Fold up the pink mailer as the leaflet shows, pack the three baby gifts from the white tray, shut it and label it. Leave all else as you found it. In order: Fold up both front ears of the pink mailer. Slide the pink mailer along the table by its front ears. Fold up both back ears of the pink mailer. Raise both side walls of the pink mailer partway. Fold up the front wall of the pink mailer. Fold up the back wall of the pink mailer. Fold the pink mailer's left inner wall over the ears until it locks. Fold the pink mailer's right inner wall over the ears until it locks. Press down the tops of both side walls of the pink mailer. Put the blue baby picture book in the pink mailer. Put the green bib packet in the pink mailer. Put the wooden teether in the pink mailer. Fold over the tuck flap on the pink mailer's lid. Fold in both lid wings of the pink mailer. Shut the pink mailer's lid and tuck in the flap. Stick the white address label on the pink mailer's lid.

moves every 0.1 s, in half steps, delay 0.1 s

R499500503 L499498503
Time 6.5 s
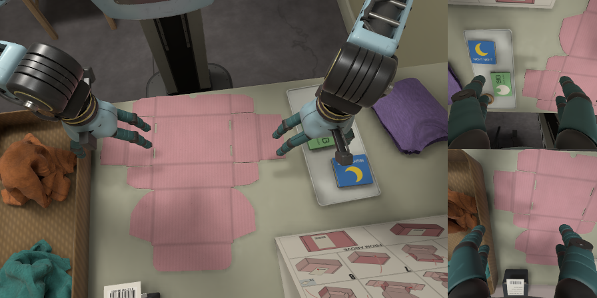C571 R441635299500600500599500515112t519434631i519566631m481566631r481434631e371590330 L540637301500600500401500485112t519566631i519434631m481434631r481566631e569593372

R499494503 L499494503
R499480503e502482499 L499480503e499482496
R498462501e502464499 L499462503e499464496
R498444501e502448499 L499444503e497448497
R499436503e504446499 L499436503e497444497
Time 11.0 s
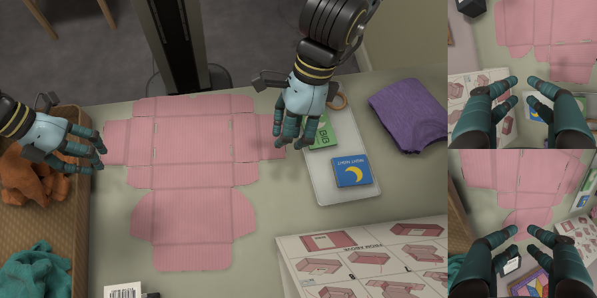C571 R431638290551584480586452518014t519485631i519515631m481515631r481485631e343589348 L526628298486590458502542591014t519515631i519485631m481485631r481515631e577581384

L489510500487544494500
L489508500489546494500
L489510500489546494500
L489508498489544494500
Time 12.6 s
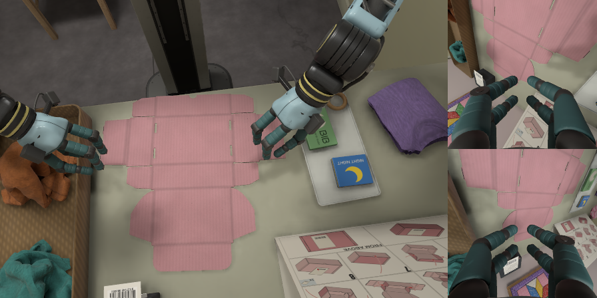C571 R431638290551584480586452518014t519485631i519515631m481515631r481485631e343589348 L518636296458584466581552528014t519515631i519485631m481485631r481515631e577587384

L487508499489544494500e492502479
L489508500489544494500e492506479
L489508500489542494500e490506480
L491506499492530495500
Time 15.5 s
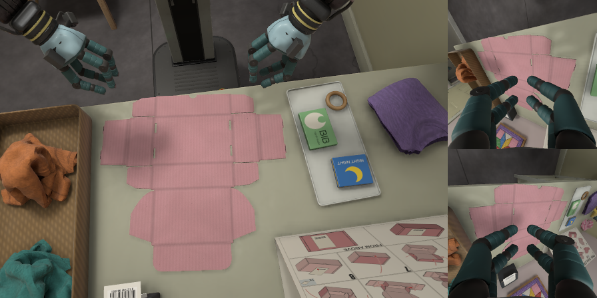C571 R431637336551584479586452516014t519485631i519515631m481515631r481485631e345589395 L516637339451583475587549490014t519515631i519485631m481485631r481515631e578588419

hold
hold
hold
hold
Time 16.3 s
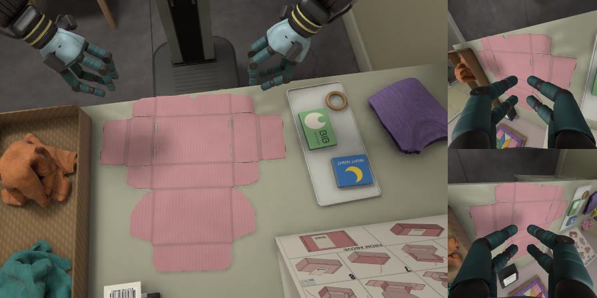C571 R431638334551584479586452516014t519485631i519515631m481515631r481485631e344588395 L516638337451583476587549490014t519515631i519485631m481485631r481515631e578588419

R501628502 L505628502
R501638502 L506638500
R499636503 L507636502e485542482
R499628503 L507628502499500498500
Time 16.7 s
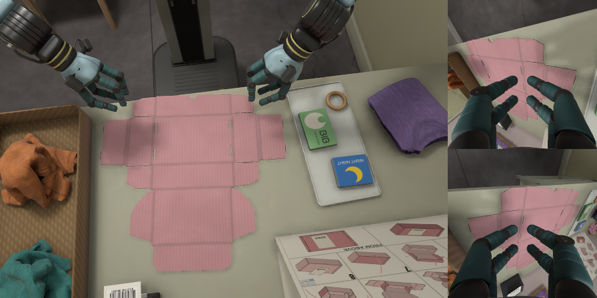C571 R432658334551584480586452516014t519485631i519515631m481515631r481485631e346594394 L516658337450583476587549490014t519515631i519485631m481485631r481515631e577594418

R499602503e519532484 L505602502
R499576503e518522485 L503574501
R499542503 L501542502
R499518503
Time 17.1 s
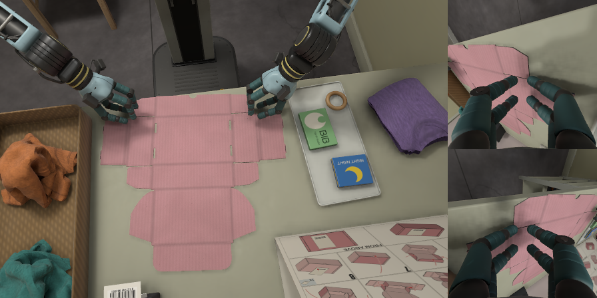C571 R432675334551584479586452516014t519485631i519515631m481515631r481485631e349600391 L517675337451584476587548490014t519515631i519485631m481485631r481515631e574600415

hold
Rt500499500
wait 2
R503500501t500498501 L496500501
R504500500 L493500503t500502501
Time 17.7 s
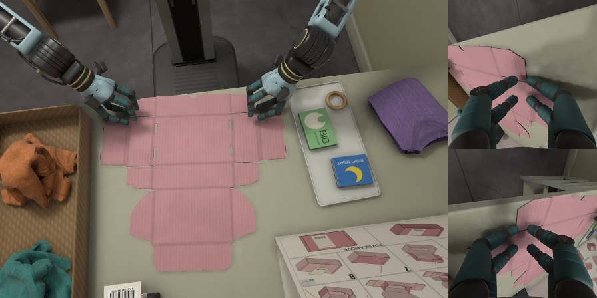C571 R431676334551584479586452516013t518486631i519515631m481515631r481485631e349600391 L517676337451584476587548490013t518514631i519485631m481485631r481515631e574601415

R509500501 L488500502
R513502501t500498501 L486500501
R517502500 L483502500
R515500501 L483500500
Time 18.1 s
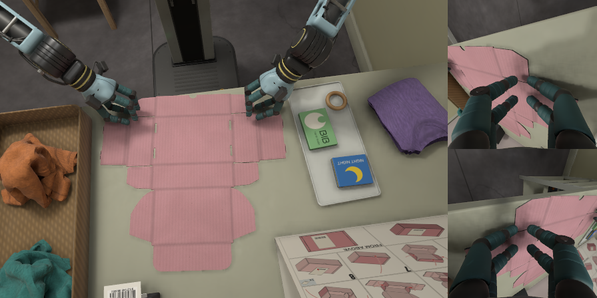C571 R432676334550584479586452516013t518486631i519515631m481515631r481485631e350600390 L516676337451584476587548490013t518515631i519485631m481485631r481515631e573601414

R513492501t500497501 L487492501t500502501
R511484502 L490484502
R511472500t500501500 L489472500
R511462502 L487460501t501496499
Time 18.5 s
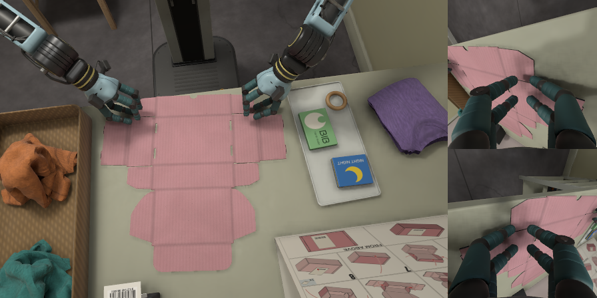C571 R434675334550584479586452516018t518481632i519515631m481515631r481485631e351600390 L514675337452584476587548490018t518519632i519485631m481485631r481515631e573601414

R514454503t500505499 L484454502
R520454503t500507498 L480454504t500493498
R527456503t501509498 L473456502t500491497
R530462501501500497500t501510497 L470462499t500491497
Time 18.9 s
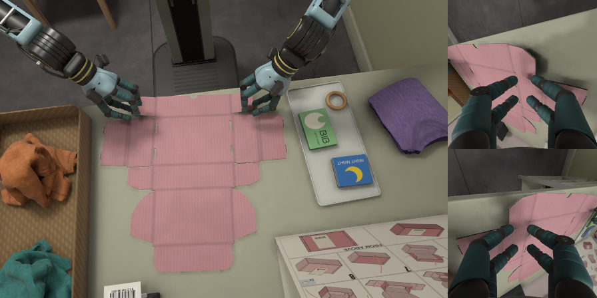C571 R436669334550584479587453516020t518479633i519515631m481515631r481485631e350598390 L512669337452584476588547490019t519521633i519485631m481485631r481515631e574598414

R526474501t500510497 L475476501t500491497
R513492501t500509497 L486492501t500492498
R490512502t500505499 L509510501e500500500
R471526503t500502500 L527524503t500498500
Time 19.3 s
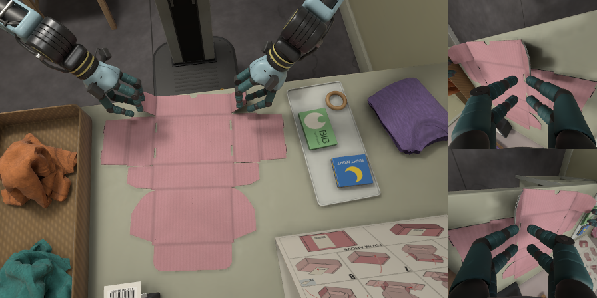C571 R439664334550584480586452516011t519488629i519515631m481515631r481485631e351597388 L509664337452584476588547490011t519512629i519485631m481485631r481515631e574597413

R462540502t500499501 L537540503t500500501
R464550501t500498501 L536550503t500502502
R475550501t500497501 L527550503t500502502
R484546502t500497501 L516544502t499502501
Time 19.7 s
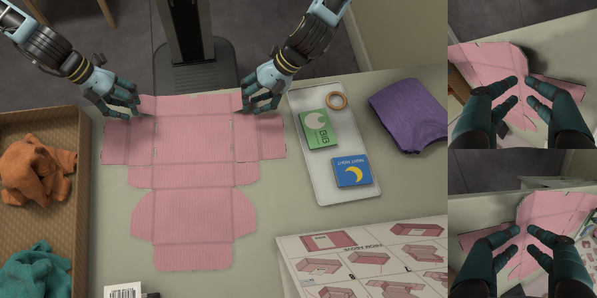C571 R434669334551584480586452516010t519489630i519515631m481515631r481485631e349599391 L514669337451584476587548490010t519511630i519485631m481485631r481515631e574598415

R494530502t500497501 L504528500t500503500
R503514503 L494514502
R512504504500502506500 L486504501500498494500t500502500
R519498504501504513500t500499500 L481500501499496487500
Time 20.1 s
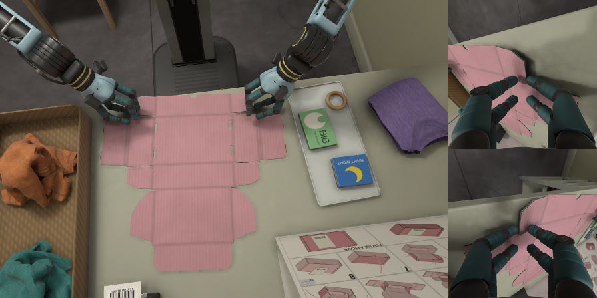C571 R433675334551584480586452516013t519486631i519515631m481515631r481485631e350601391 L516675337451584476587548490013t519514631i519485631m481485631r481515631e574601415

R522496502500506523500e529486465 L479496502500494478500
R520492501499508530500 L479492502501492470500e480470465
R518490502497510537500 L481488501501490463500
R516488502499510541500 L483486500501488459500
